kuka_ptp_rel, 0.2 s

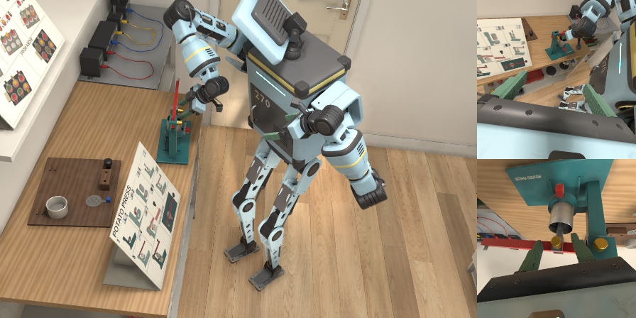R joints 136 25 -124 135 -96 94 -47, 364 -219 203, 38 -53 -76, 57 78 -26, 56. L joints 75 67 -11 121 -51 91 -8, 308 254 445, 16 -76 -63, -97 -25 5, 110. Torso joints 501. Base. Camera 1274 1127 1533, -49 -53 -70, -79 60 10

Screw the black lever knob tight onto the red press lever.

R: PTP_REL {A1 0.34, A2 0.01, A3 0.38, A4 0.04, A5 0.54, A6 0.18, A7 -0.16}
